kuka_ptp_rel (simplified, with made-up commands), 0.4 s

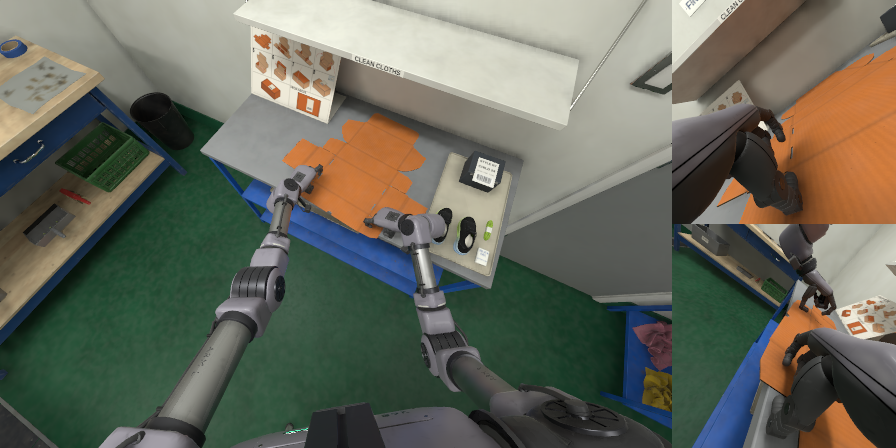R joints 3 5 98 37 -73 -49, 476 -201 0, 6 7 -100, 66 74 10, 27, tips 16 17 108, 24 75 109, 5 44 74, -11 40 66, -27 38 60. L joints 41 -12 36 50 -26 -67, 710 6 20, 39 -27 -88, -72 51 -48, 28, tips 17 -16 109, 24 -75 109, 5 -44 74, -11 -40 66, -27 -38 60. Torso joints 552. Base. Head -8 69. Camera 216 -8 789, 36 -5 -93, -14 -99 0

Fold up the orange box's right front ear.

R: PTP_REL {A1 1.30, A2 -1.51, A3 -0.76, A4 -1.49, A5 -0.61, A6 0.08}
R: GRIP(27.8)
L: PTP_REL {A1 -0.15, A2 -0.01, A3 0.37, A4 -0.39, A5 -0.13, A6 0.39}
L: GRIP(27.1)
L: SET_thumb({thumb_x -0.5, thumb_y -0.3, thumb_z -0.9})
